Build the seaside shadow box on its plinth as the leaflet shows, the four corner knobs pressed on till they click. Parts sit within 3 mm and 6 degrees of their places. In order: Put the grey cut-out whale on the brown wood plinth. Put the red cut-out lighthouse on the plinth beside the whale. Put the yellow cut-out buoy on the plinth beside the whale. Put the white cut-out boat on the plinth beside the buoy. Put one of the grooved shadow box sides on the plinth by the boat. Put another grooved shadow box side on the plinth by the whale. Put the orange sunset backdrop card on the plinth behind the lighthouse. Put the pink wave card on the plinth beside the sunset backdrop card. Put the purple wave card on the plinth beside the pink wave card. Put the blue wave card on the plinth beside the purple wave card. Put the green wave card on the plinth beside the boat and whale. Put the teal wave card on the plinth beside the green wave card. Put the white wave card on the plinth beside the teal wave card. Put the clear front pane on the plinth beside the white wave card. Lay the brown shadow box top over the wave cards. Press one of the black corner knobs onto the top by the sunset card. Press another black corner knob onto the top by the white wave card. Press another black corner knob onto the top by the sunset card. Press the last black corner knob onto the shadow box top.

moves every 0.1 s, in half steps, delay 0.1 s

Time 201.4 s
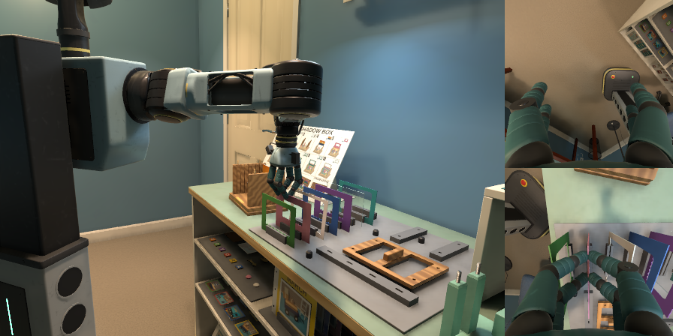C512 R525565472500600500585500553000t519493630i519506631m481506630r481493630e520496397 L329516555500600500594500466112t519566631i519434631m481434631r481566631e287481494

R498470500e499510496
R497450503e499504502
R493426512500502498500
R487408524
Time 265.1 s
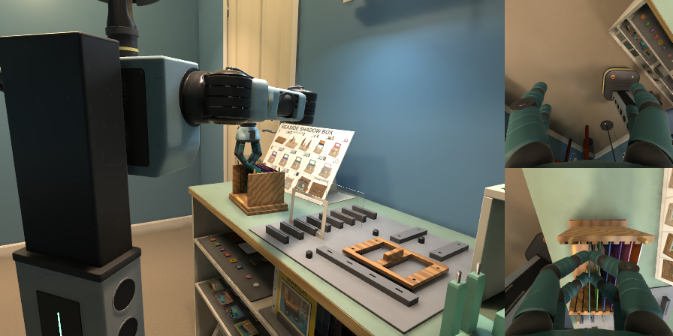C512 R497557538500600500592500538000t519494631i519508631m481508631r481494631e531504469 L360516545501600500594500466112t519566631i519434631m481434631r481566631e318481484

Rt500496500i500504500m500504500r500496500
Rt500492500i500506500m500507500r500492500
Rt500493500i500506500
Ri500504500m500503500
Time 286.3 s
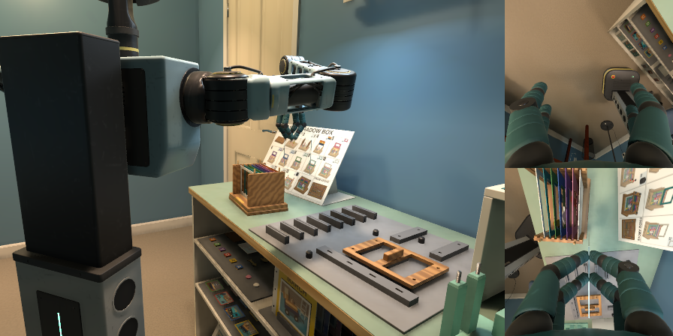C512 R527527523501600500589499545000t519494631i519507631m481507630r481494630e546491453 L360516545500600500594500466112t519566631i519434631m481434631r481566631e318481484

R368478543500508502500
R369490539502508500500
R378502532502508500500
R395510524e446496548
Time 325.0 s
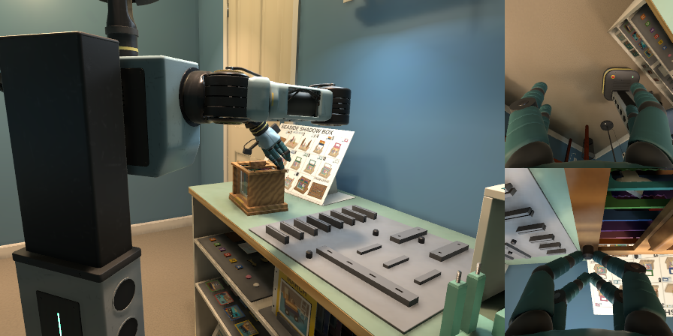C512 R527551518557578524462500593010t518486630i519512630m481506631r481496631e548504450 L360516545501600500594499466112t519566631i519434631m481434631r481566631e318481484

R506518499
R506518499
hold
hold
R503508497
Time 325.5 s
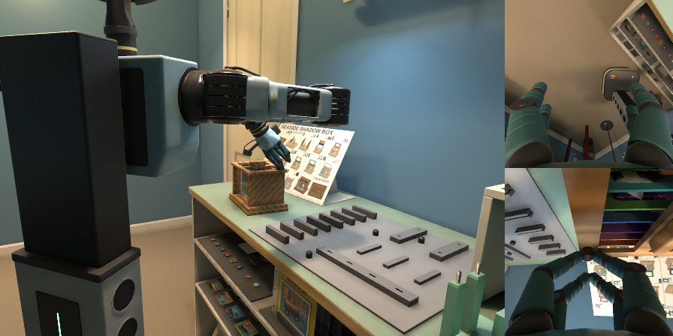C512 R527552518557579524462499593009t518486630i519511629m481506631r481496631e548504450 L360516545501600500594499466112t519566631i519434631m481434631r481566631e318481484

R501502496
R499494496
R499490494
hold
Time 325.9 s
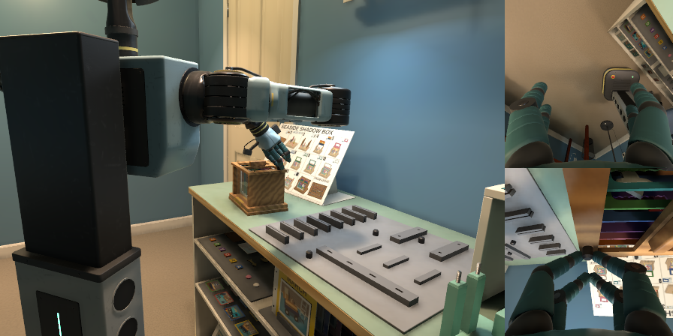C512 R527552518557579523462500593010t518486630i519512629m481506631r481496631e548504450 L360517545500600500594500466112t519566631i519434631m481434631r481566631e318481484

hold
R499496496
hold
hold
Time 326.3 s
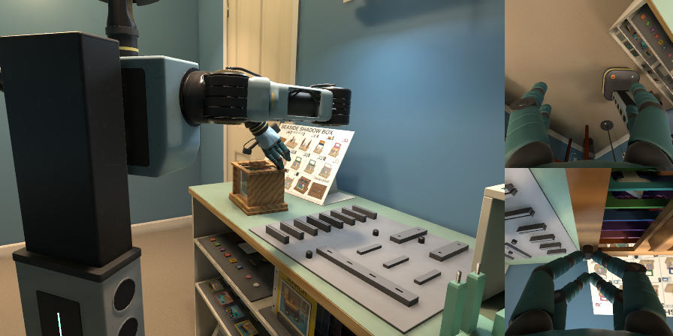C512 R527551518557579523462500593010t519486630i519512630m481507631r481496631e548504450 L360516545500600500594500466112t519566631i519434631m481434631r481566631e318482484

Rt500508497i500489496m500487494r500514493
R500500498t500503499i500496499m500495498r500505498
R500502498t500499500i500501500m500501500r500499500
Rt500497500i500503500m500503500r500497500
Rt500495500i500505500m500505500r500495500
Rt500491500i500509500m500512500r500486500
Rt500494501i500508501
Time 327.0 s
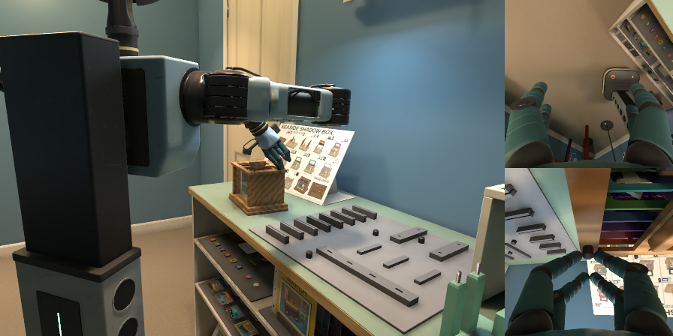C512 R527551518557579523462500593019t519481630i519516630m481510631r481492631e548504450 L360516545500600500594500466112t519566631i519434631m481434631r481566631e318482484

Rt500499501i500503501r500490500
R501498498t500502500m500504500
R501494498m500502500
R503488495r500499500
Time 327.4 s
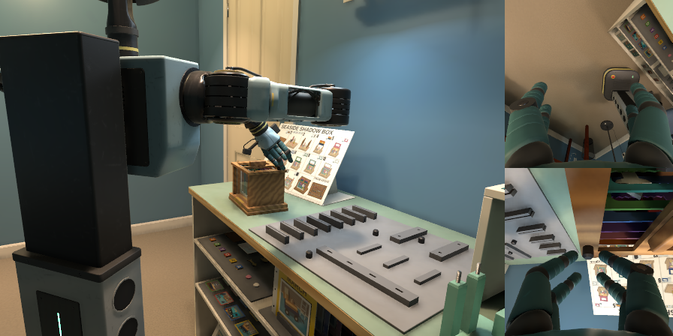C512 R527551518557579523462500593027t519478631i519521631m481520631r481480631e548504450 L360516545501600500594500466112t519566631i519434631m481434631r481566631e318482484

R506474492500502502500
R515466486501504504500
R533462475501510506500
R552470462502516508500
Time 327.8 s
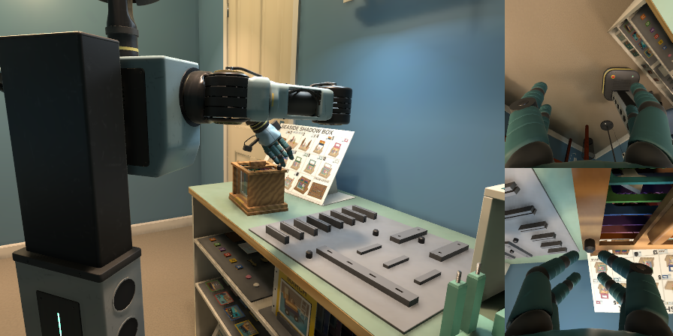C512 R528547517556579523463499593026t519479631i519521631m481521631r481479631e550502447 L360516545501600500594500466112t519566631i519434631m481434631r481566631e318482484

R575490446503524512500
R591510434504530516500i500501500e534494411
R603528425502534516500
R608538420502536516500
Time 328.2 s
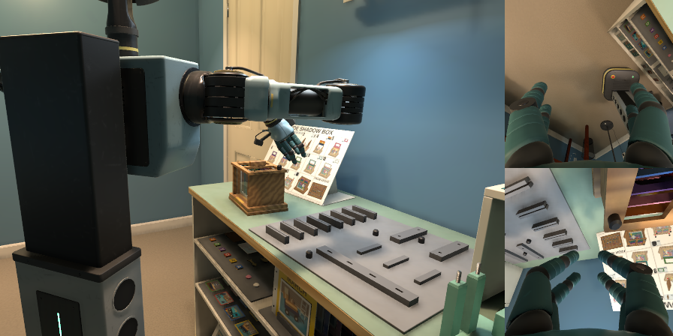C512 R541546508553583517477495597026t519479631i519521631m481521631r481479631e555501433 L360516545501600500594499466112t519566631i519434631m481434631r481566631e318482484

R610542419502536516500
R610544419502538516500
R610544419501538514500
R608546420501538512500
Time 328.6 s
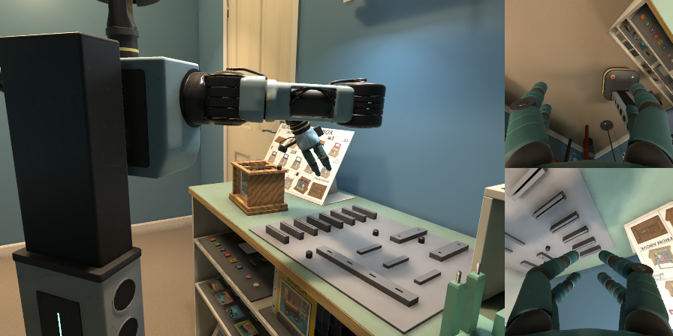C512 R560553494547588507499493600026t519479631i519521631m481521631r481479631e557502416 L360516545501600500594499466112t519566631i519434631m481434631r481566631e318482484

R608546420500538510500
R610544419500538510500
R610544419500540508500
R608544420498540509500
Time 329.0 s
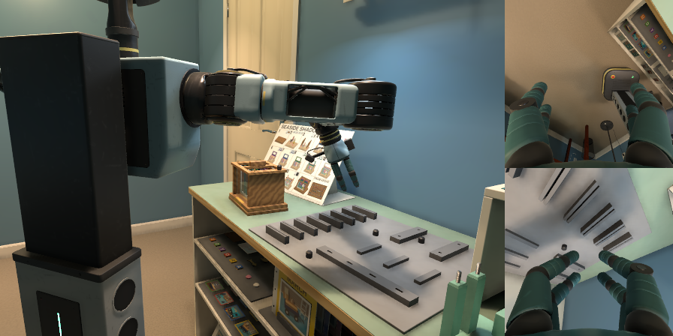C512 R578561481541591497522493597026t519479631i519521631m481521631r481479631e557502405 L360516545501600500594499466112t519566631i519434631m481434631r481566631e318482484

R608544420498540507500
R608544422498538507500
R608544422497538505500
R606544422497538503500
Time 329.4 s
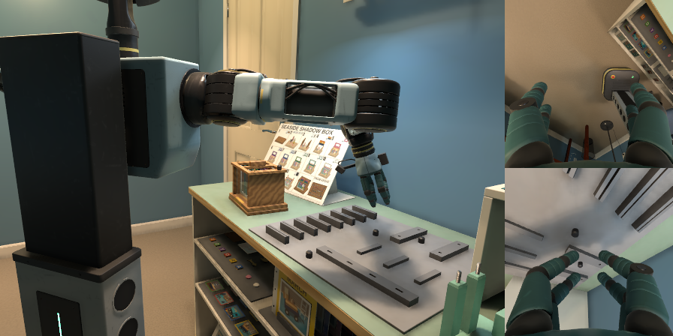C512 R597569467535593487545496589026t519479631i519521631m481521631r481479631e556502403 L360516545501600500594500466112t519566631i519434631m481434631r481566631e318482484

R601542425497538503500
R591538434496534501500
R573530447496526499500
R552522460498518499500e505506528
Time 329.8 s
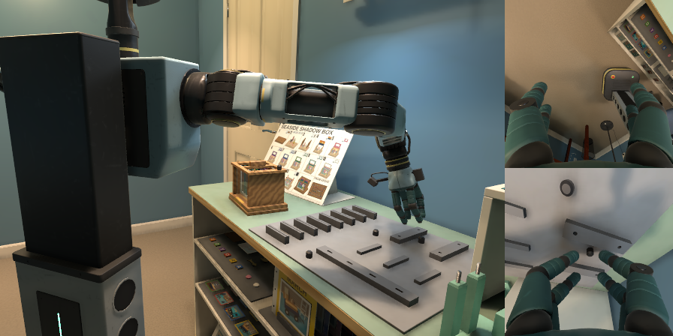C512 R614577454528593477563500577026t519479631i519521631m481521631r481479631e557504407 L361516545500600500594500466112t519566631i519434631m481434631r481566631e318482484

R531512476498510499500
R514504488500506498500
R505500497
hold
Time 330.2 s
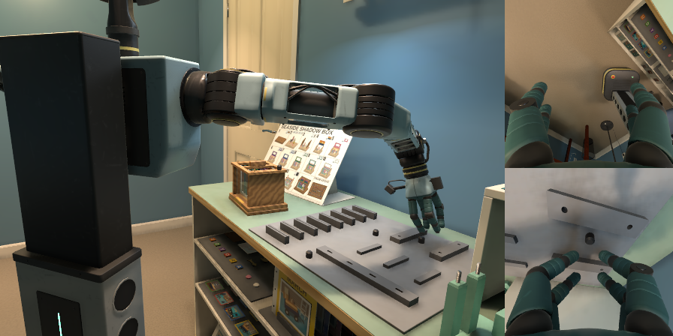C512 R620579450527593474568500573026t519479631i519521631m481521631r481479631e557505409 L361516545500600500594500466112t519566631i519434631m481434631r481566631e318481484

hold
hold
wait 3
R496498499
hold
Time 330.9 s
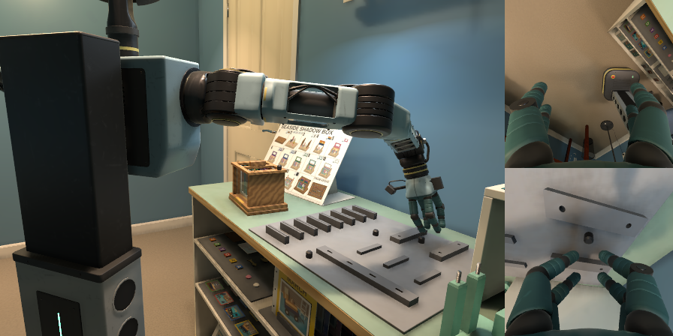C512 R620579450528593474569500573026t519479631i519521631m481521631r481479631e557505409 L360516545500600500594500466112t519566631i519434631m481434631r481566631e318481484

R496498499
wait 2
R498502500
R498508500
R498518500
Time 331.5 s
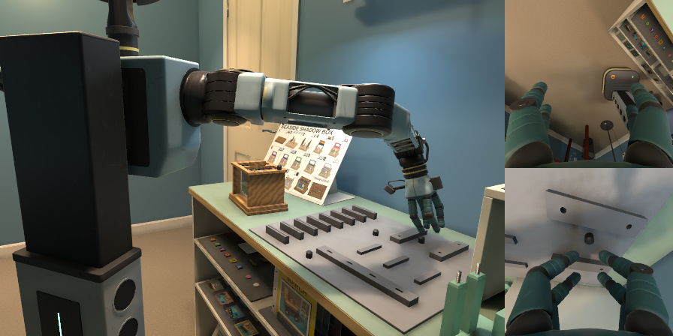C512 R620579450528593474569500573026t519479631i519521631m481521631r481479631e557505409 L360516545500600500594500466112t519566631i519434631m481434631r481566631e318481484

R496526501
R496530501
R498530499500498502500
R498522499
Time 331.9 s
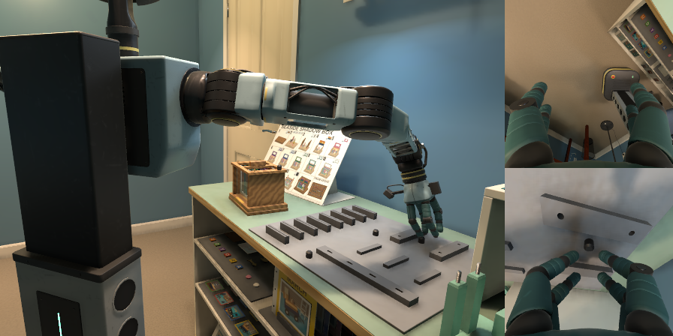C512 R619583451527593474569500573026t519479631i519521631m481521631r481479631e557506411 L360516545500600500594500466112t519566631i519434631m481434631r481566631e318481484

R498514499
R498506500500500500500
hold
hold
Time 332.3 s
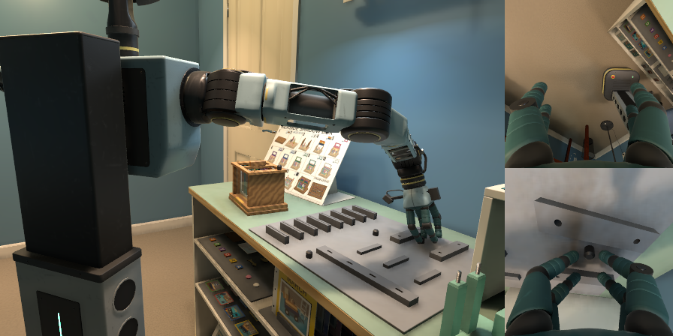C512 R619587451527593474568501573026t519479631i519521631m481521631r481479631e557507412 L360516545500600500594500466112t519566631i519434631m481434631r481566631e318481484

R500498498
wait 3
Rt500504500i500495500m500495500r500506500
hold
Rt500504500i500495500m500495500r500506500
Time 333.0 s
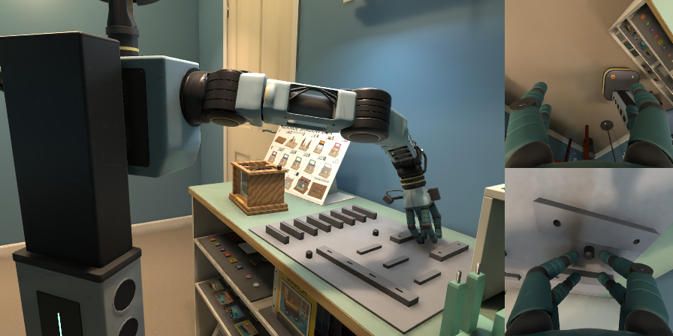C512 R619587451527593474568501573025t519480631i519521631m481520631r481480631e557507412 L360516545500600500594500466112t519566631i519434631m481434631r481566631e318481484

Rt500504500i500495500m500495500r500506500
Rt500504500i500495500m500495500r500506500
Rt500504500i500495500m500495500r500506500
Rt500499500i500501500m500495500r500506500
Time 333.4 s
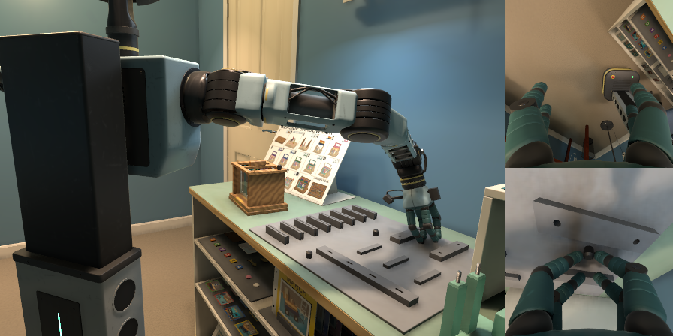C512 R619587451527593474568501573014t519485631i519515631m481513631r481489631e557507412 L360516545500600500594500466112t519566631i519434631m481434631r481566631e318481484

Rt500499500i500501500m500495500r500506500
Rm500495500
Rm500495500
Rt500503499i500494498m500496498r500505498
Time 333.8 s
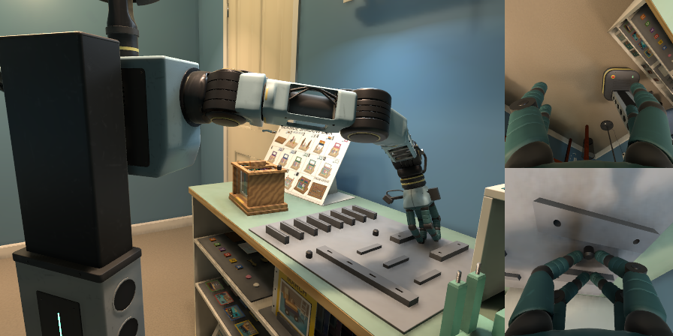C512 R619587451527593474568501573016t519484631i519516632m481508632r481494632e557507412 L360516545500600500594500466112t519566631i519434631m481434631r481566631e318481484

Rt500507498i500489496m500492496r500510495
Rt500510496i500485494m500487493r500515492
hold
Rt500508497r500513493
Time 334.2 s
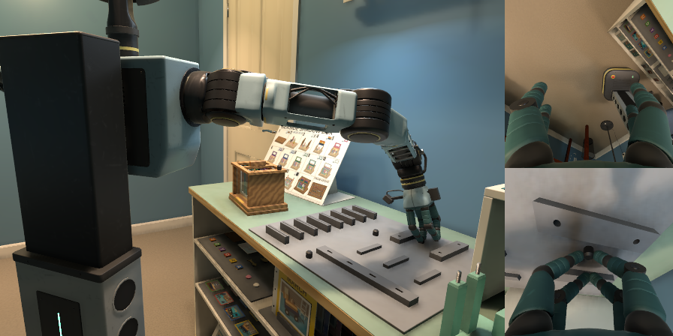C512 R619587451527593474568501573011t519486630i519513631m481507631r481496631e557507412 L360516545500600500594500466112t519566631i519434631m481434631r481566631e318481484

hold
hold
R498496499
R496490499
R488478503500498500500
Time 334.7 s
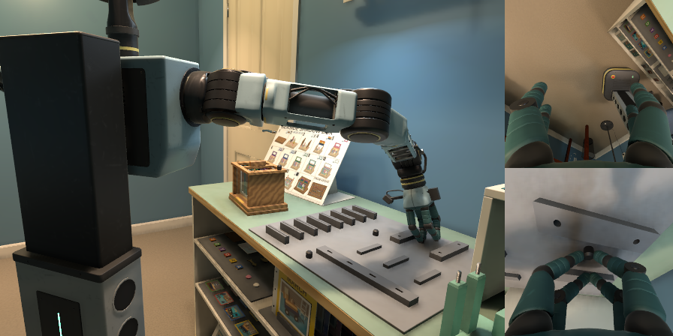C512 R619586451527593474568501573011t519486630i519513631m481507631r481496631e557507412 L360516545500600500594500466112t519566631i519434631m481434631r481566631e318481484

R478464510500494500500
R459454518500488502500
R439446528501484504500
R417448539501478504500
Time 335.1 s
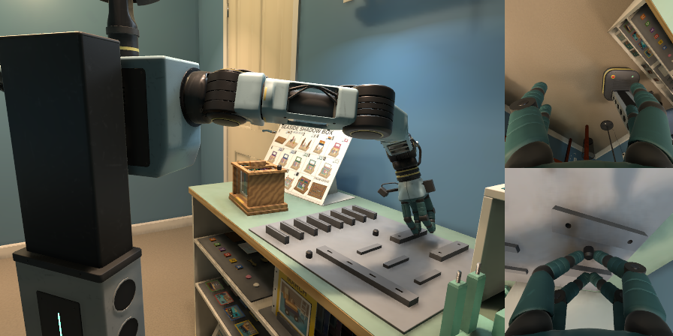C512 R614579454528593476564501577011t519486630i519513631m481507631r481496631e557504407 L361516545500600500594500466112t519566631i519434631m481434631r481566631e318481484

R401450549501472506500
R388458555501468506500
R383460558503466505500
R381464558503466505500
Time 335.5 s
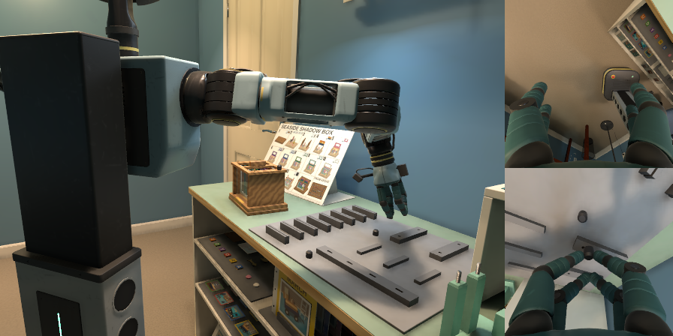C512 R596572463530594482549501587011t519486630i519513631m481507631r481496631e556502402 L360516545500600500594500466112t519566631i519434631m481434631r481566631e318481484

R381464558501466504500
R379466559501466504500
R379466559501466504500
R379466559501466504500
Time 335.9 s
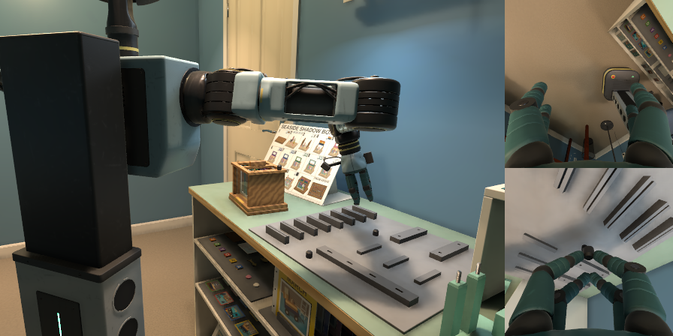C512 R576566474531594490530500595011t519486630i519513631m481507631r481496631e556502404 L360516545500600500594500466112t519566631i519434631m481434631r481566631e318481484

R379466561501466504500e508502549
R379466561500466502500e508498558
R379466559500466500500
R379466559502466500500
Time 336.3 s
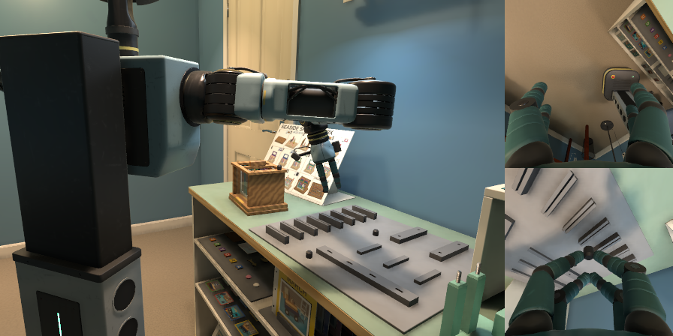C512 R558560483532595496513500599011t519486630i519513631m481507631r481496631e557502410 L360516545500600500594500466112t519566631i519434631m481434631r481566631e318481484

R379466559502466500500
R381466558502464500500
R381466558500464498500
R383464558501466498500
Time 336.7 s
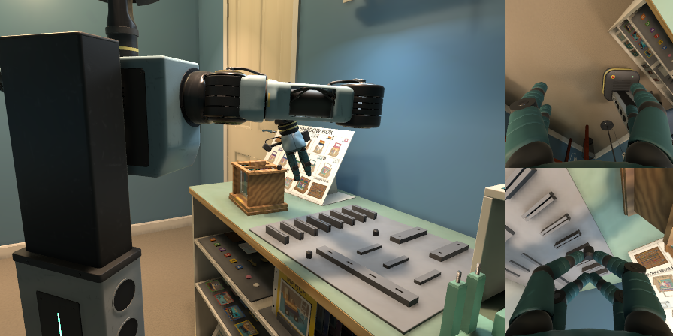C512 R537555494533594503493499600011t519486630i519513631m481507631r481496631e557502423 L360516545500600500594500466112t519566631i519434631m481434631r481566631e318481484

R383466558501466496500e468492611
R388468555501468496500
R397472550501470496500
R417478539501476498500
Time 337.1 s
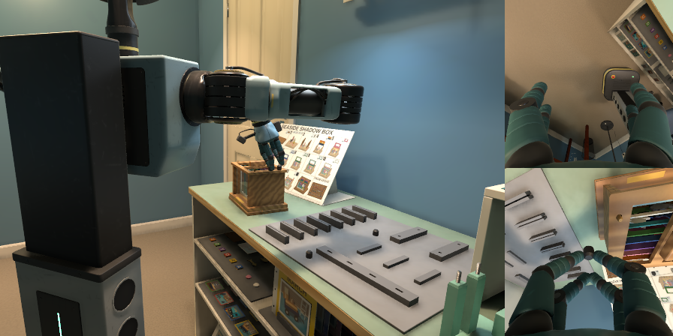C512 R515548505535593510471500596011t519486630i519513631m481507631r481496631e551501446 L360516545500600500594500466112t519566631i519434631m481434631r481566631e318481484

R437484530501482498500e471484557
R461490518500488500500e480478534 Le502498501
R480496509500494500500e490474517
Re497484505
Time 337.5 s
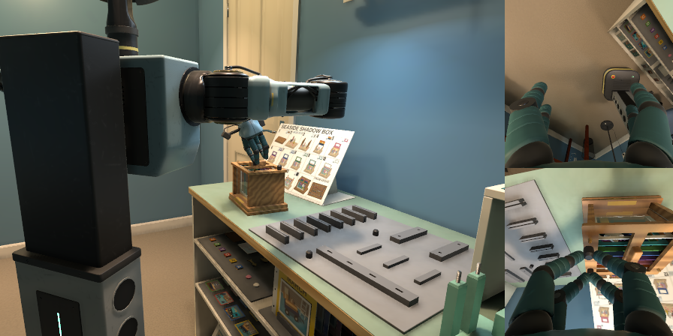C512 R507546510535593513463501593011t519486630i519513631m481507631r481496631e546498453 L360517545500600500594500466112t519566631i519434631m481434631r481566631e318482484

hold
hold
R501498498
hold
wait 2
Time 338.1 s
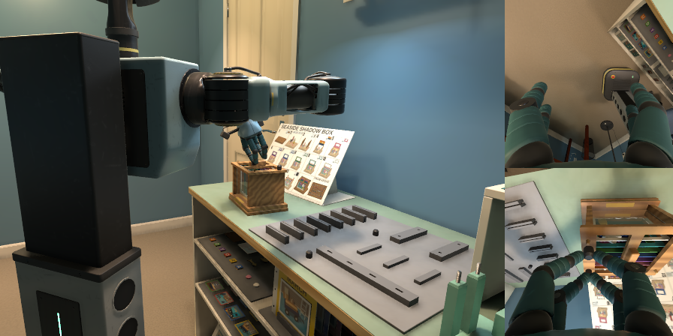C512 R506546510535593514463500593011t519486630i519513631m481507631r481496631e546497453 L360516545501600500594500466112t519566631i519434631m481434631r481566631e318482484

R503500495
hold
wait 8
R501502498
R501506498
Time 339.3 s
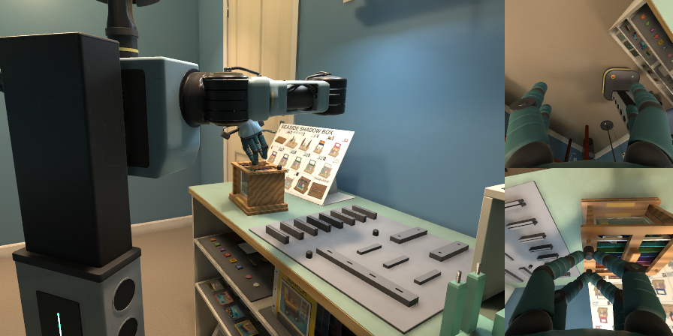C512 R507546510535593514463500593011t519486630i519513631m481507631r481496631e546497453 L360516545501600500594500466112t519566631i519434631m481434631r481566631e318482484

R501512498502498500500
R501514498
R499514496
R501512496
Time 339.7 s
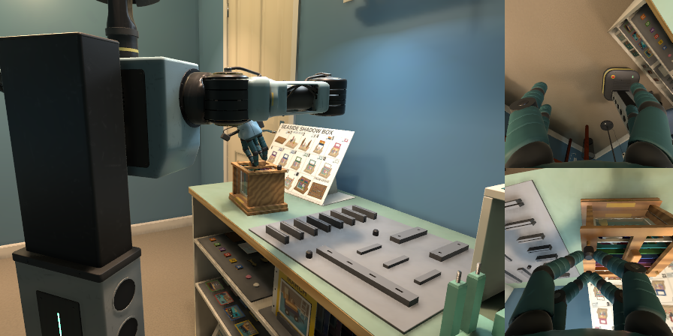C512 R507548510535593515462500592011t519486630i519513631m481507631r481496631e546498453 L360516545501600500594500466112t519566631i519434631m481434631r481566631e318482484

R501510496
R501510498
R501508498
hold
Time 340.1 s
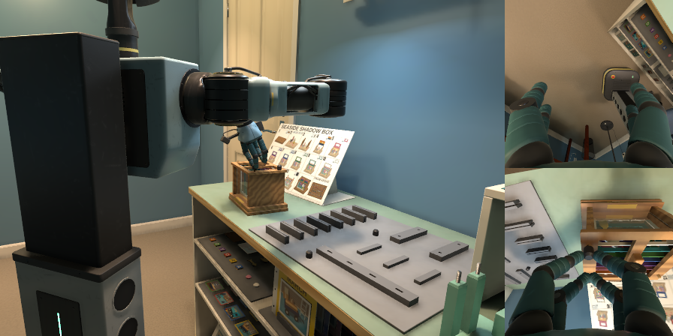C512 R507550510535593515462500592011t519486630i519513631m481507631r481496631e547499453 L360516545501600500594500466112t519566631i519434631m481434631r481566631e318482484

R501502498
hold
hold
R501504498t500510496i500483492m500485492r500516491
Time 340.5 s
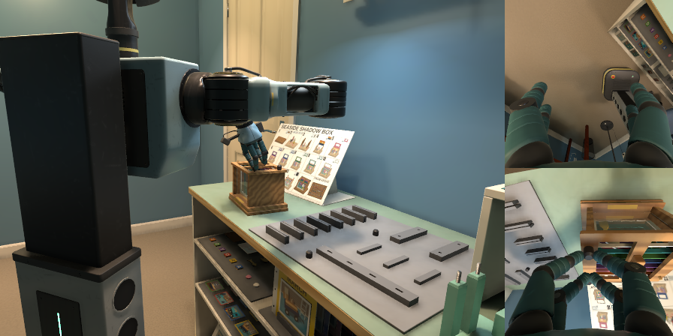C512 R507551510535593515462500592011t519486630i519513631m481507631r481496631e547499453 L360516545501600500594500466112t519566631i519434631m481434631r481566631e318482484

R501508498i500482492m500484491r500517491
R502514500
R504516499
R504518499
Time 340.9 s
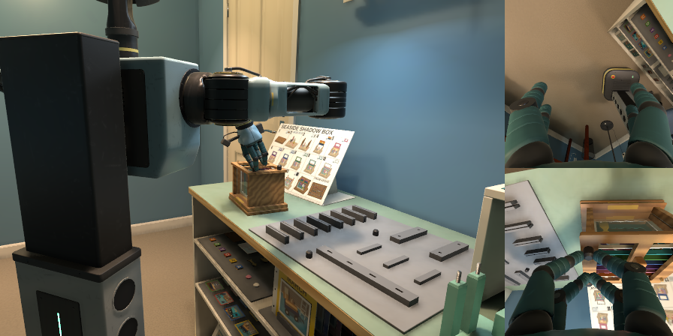C512 R507552510535593515462500592010t518487630i519513630m481506630r481496631e547499453 L360516545501600500594500466112t519566631i519434631m481434631r481566631e318482484

R504518499
R504516499
hold
R503508497
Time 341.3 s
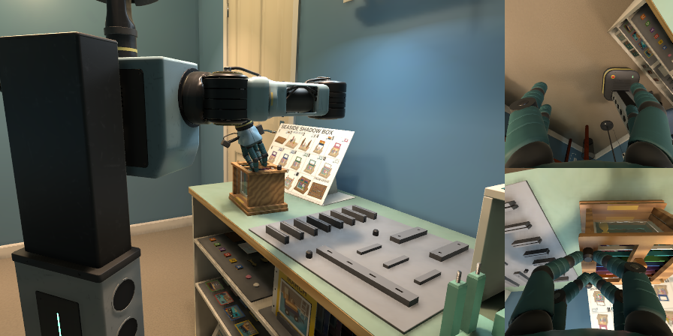C512 R507553510534593515462499592010t518486630i519512630m481506630r481496631e547500453 L360516545501600500594499466112t519566631i519434631m481434631r481566631e318481484

R501500496
R501492496
R499488496
hold
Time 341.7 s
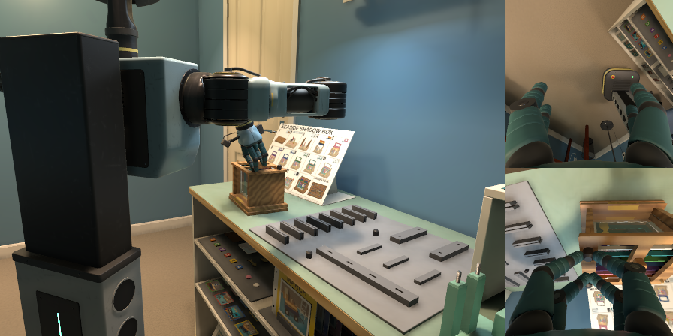C512 R507552510534593514462500593011t519486630i519513630m481506630r481496631e547500453 L360517545500600500594500466112t519566631i519434631m481434631r481566631e318482484

hold
hold
hold
R501496496
hold
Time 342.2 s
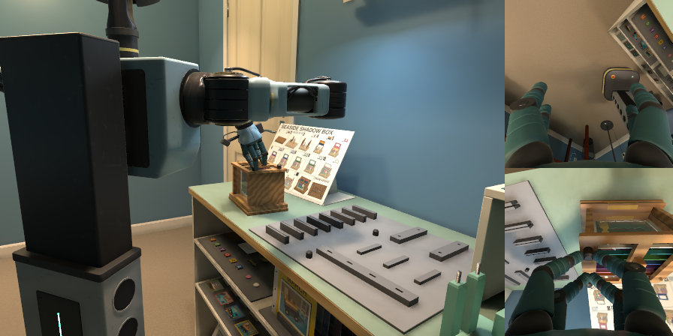C512 R507552510535593515462500592011t519486630i519513630m481506630r481496631e546499453 L360516545500600500594500466112t519566631i519434631m481434631r481566631e318482484

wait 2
R500502498t500506498i500490496m500491496r500510495
R500504498t500501500i500499500m500499500r500501500
Rt500498500i500502500m500502500r500498500
R501502496t500496500i500504500m500504500r500496500
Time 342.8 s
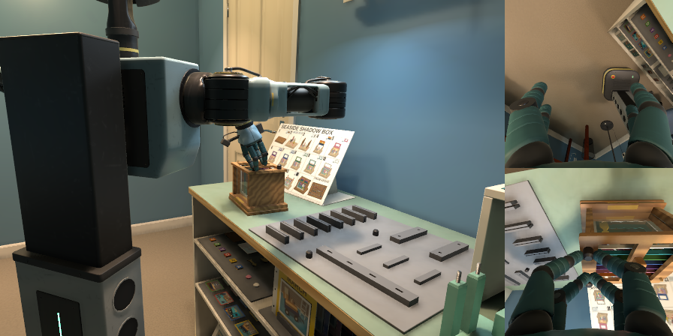C512 R507552510535593515462500593014t519485631i519514631m481508631r481494631e546500453 L360516545501600500594500466112t519566631i519434631m481434631r481566631e318482484

Rt500492500i500508500m500512500r500488500
Rt500492500r500486500
Rt500498500i500504500m500509500
hold
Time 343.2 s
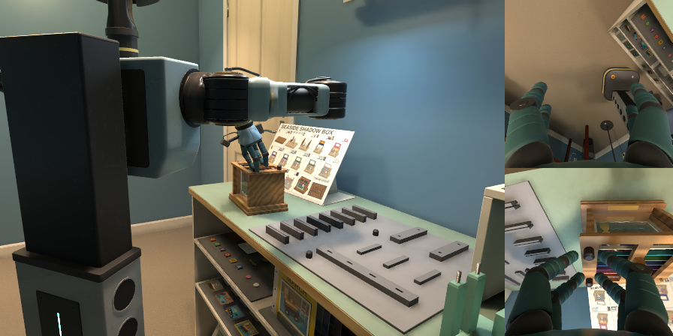C512 R507552510535593515462500592028t519477631i519521631m481518631r481484631e547500453 L360516545501600500594500466112t519566631i519434631m481434631r481566631e318482484

R501496498r500497500
R501490498m500501500
R505478495m500501500
R513468493
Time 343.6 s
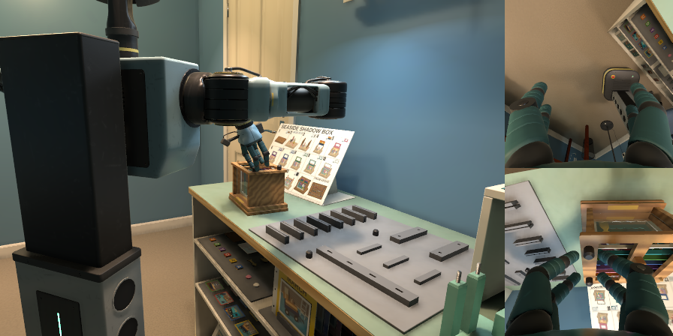C512 R507551510535593515462500592026t519479631i519521631m481520631r481479631e547499453 L360516545500600500594500466112t519566631i519434631m481434631r481566631e318482484

R529462485500502500500
R547466474
R571484462
R589506451500502500500
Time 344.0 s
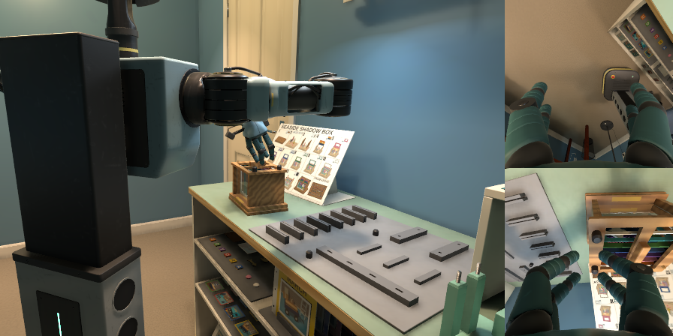C512 R512546507535593515462499593026t519479631i519521631m481521631r481479631e549498449 L360516545501600500594499466112t519566631i519434631m481434631r481566631e318482484

R604526445500504500500
R611540441
R615548441498504499500e525510385
R615550439498504499500e515508385
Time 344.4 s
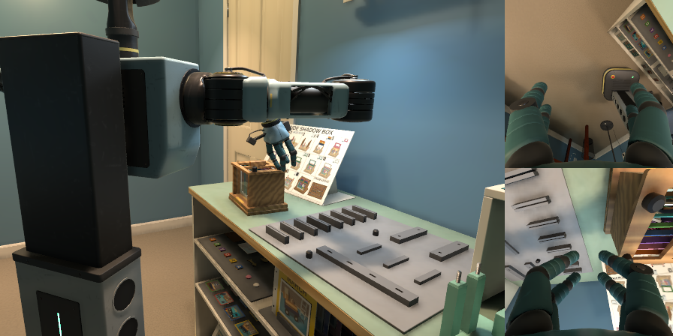C512 R532551497535593514464499593026t519479631i519521631m481521631r481479631e557500427 L360516545501600500594499466112t519566631i519434631m481434631r481566631e318482484

R615550441500504498500e506504391
R615550439500504500500
R615550439500504500500
R615550439500504500500
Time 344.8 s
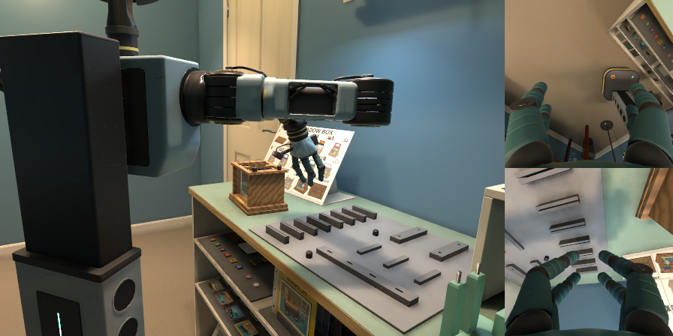C512 R549559488535593513466500594026t519479631i519521631m481521631r481479631e557501412 L360516545501600500594499466112t519566631i519434631m481434631r481566631e318481484

R615550441500504498500
R615550441500504498500
R615550441500504498500
R613548441500504500500
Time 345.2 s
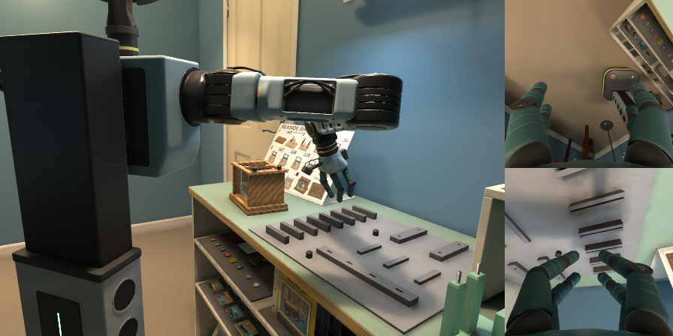C512 R572569477535593512468500595026t519479631i519521631m481521631r481479631e555500396 L360516545501600500594500466112t519566631i519434631m481434631r481566631e318481484

R607546442500504500500
R599542449502504500500
R582536457
R562526468
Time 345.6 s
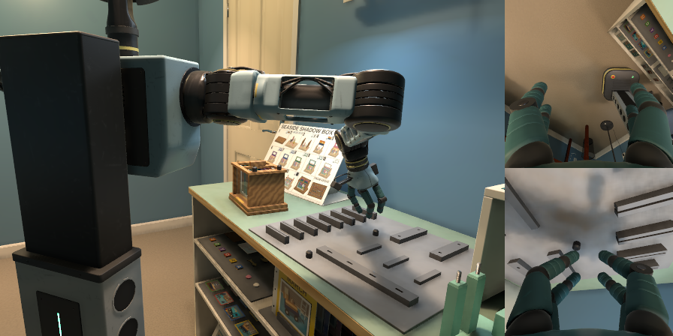C512 R588576469535593511470500595026t519479631i519521631m481521631r481479631e553500392 L360516545501600500594500466112t519566631i519434631m481434631r481566631e318481484

R538516480
R520508489500502498500
hold
hold
